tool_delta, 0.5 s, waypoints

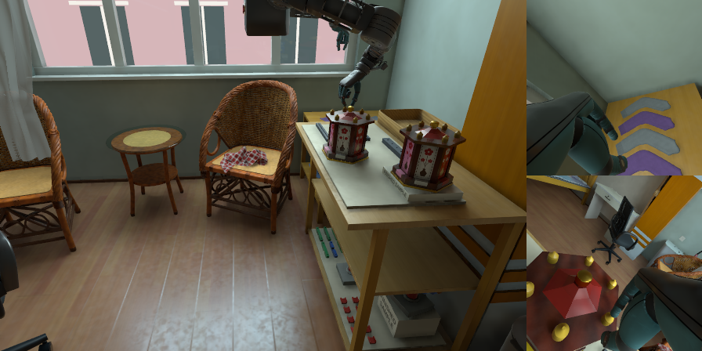R 370 377 1390, 0 100 0, -94 0 -34, 12, tips 15 26 124, 15 64 124, 6 44 74, -10 41 66. L 470 227 2073, 0 100 0, -83 0 -56, 14, tips 15 -26 124, 15 -68 126, 6 -44 74, -10 -40 66. Base. Camera 1375, 0 47 88, 100 0 0

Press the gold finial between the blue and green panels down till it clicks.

R502502517502501500506t500500500i499511503m500500500r500500499 L499501500500500500499t500501500i500500500m500500500r500500500 B500500500
